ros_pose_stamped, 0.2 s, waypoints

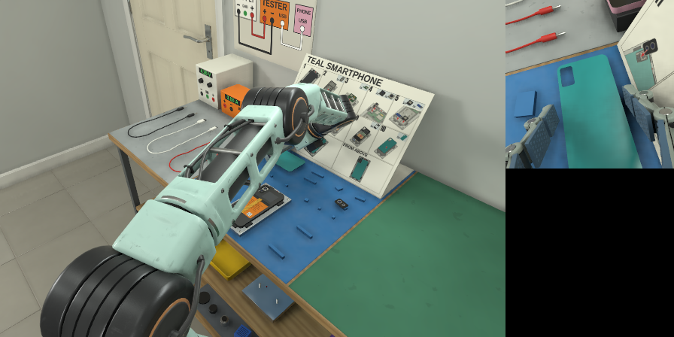R 788 -13 29, 35 57 -74, 85 -53 0, 84. Base. Camera -120 -171 647, 77 21 -60, 26 -96 0
pose: {position: {x: 0.7883, y: -0.0127, z: 0.0289}, orientation: {x: -0.816, y: -0.454, z: -0.313, w: 0.176}}
gripper: {position: 0.0844}
base: {forward: 0.0000, left: 0.0000, turn_left: 0.000}

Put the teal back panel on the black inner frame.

pose: {position: {x: 0.7883, y: -0.0130, z: 0.0287}, orientation: {x: -0.815, y: -0.456, z: -0.310, w: 0.177}}
gripper: {position: 0.0714}
base: {forward: 0.0000, left: 0.0001, turn_left: 0.000}
